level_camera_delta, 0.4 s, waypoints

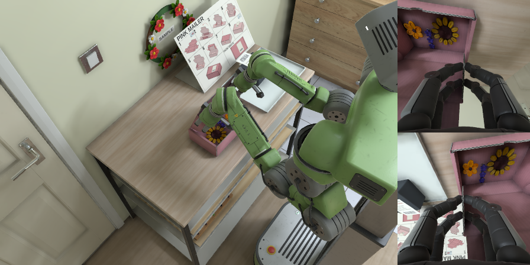R 65 1095 959, -35 89 30, -71 -4 -71, 0, tips 18 -8 146, 18 5 146, -18 6 146, -18 -7 146. L -67 1095 804, -36 89 29, -58 4 -81, 0, tips 19 6 146, 18 -7 146, -18 -8 146, -18 5 146. Base. Camera 1265, -6 82 57, 100 8 0

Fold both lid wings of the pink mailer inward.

R519524492526484518500t500517492i500479489m500478488r500521489 L513524483512515529500t500485492i500519489m500523487r500477487 B500500500
